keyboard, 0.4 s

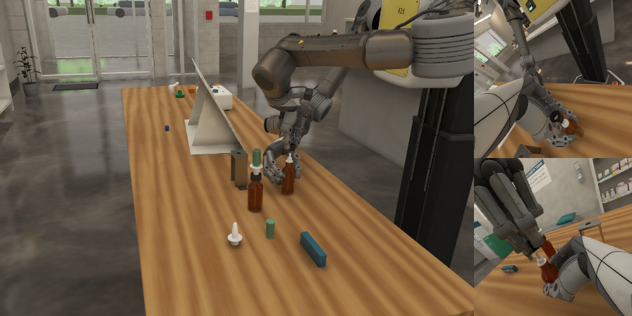R 145 446 976, 26 47 -84, -95 0 -30, 31, tips 14 25 134, 24 71 135, 7 73 135, -11 71 131. L 145 355 978, 0 100 0, -44 0 -90, 18, tips 15 -32 134, 26 -67 135, 6 -65 135, -11 -47 60. Base. Camera 500, 1 38 93, 100 -1 0

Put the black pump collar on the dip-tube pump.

R> x15 L> f4 l1 x15
